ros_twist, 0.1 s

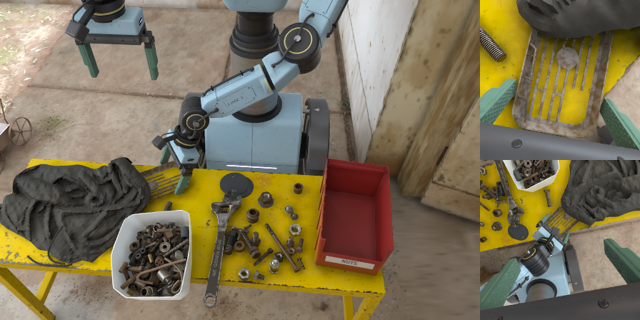R 470 -229 403, 0 0 -100, 0 -100 0, 110. L 413 -204 18, 22 -37 -90, -85 -52 1, 110. Camera 1082 63 853, -66 -7 -75, -9 100 -2

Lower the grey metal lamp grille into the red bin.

right_twist: {linear: {x: 0.000, y: 0.000, z: 0.000}, angular: {x: 0.00, y: 0.00, z: 0.00}}
right_gripper: {position: 0.110}
left_twist: {linear: {x: 0.000, y: 0.000, z: 0.000}, angular: {x: 0.00, y: 0.00, z: 0.00}}
left_gripper: {position: 0.070}
